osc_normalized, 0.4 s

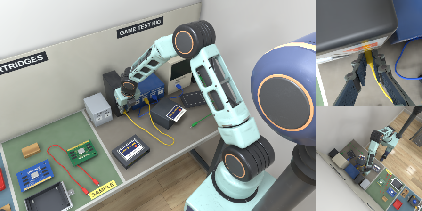R 628 -21 70, 33 -7 -94, -22 -97 -1, 15. Base. Camera -37 451 965, 46 -50 -73, -71 -70 3

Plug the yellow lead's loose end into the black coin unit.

[0.010, -0.002, -0.006, 0.000, 0.001, 0.004, 0.60, 0.000, 0.000, 0.000]
